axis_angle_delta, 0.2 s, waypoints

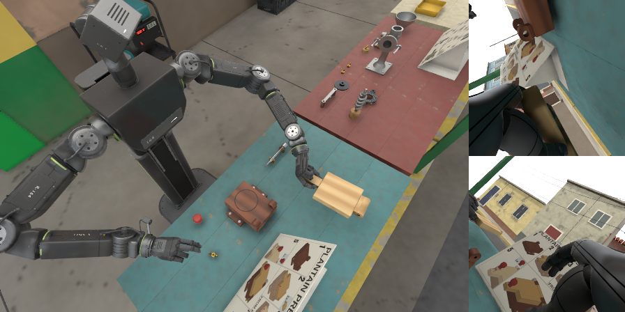R 469 -236 171, 56 36 -75, 63 39 67, 50, tips 13 8 104, 20 71 105, 5 71 105, -9 34 56, -18 33 50. L 652 224 105, 94 -1 -34, 1 100 0, 30, tips 15 -16 105, 21 -59 105, 6 -59 106, -8 -35 47, -18 -35 43. Base. Camera 721 -224 923, -40 37 -84, 77 63 -9

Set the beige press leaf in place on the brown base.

right position: 0.0 0.0 0.0; rotation: -0.12 -0.99 0.09 0.1; gripper: 5.0; thumb: 0.0 0.0 0.0; index: 0.0 0.0 0.0; middle: 0.0 0.0 0.0; ring: 0.0 0.0 0.0; little: 0.0 0.0 -0.1
left position: -1.7 -1.4 0.6; rotation: -0.31 -0.59 -0.75 0.7; gripper: 1.5; thumb: -0.1 -3.0 -1.0; index: -0.2 1.6 -0.5; middle: -0.1 1.5 -0.6; ring: -0.1 -0.1 -0.1; little: 0.0 0.1 0.1
base: 0.0 0.0 0.0
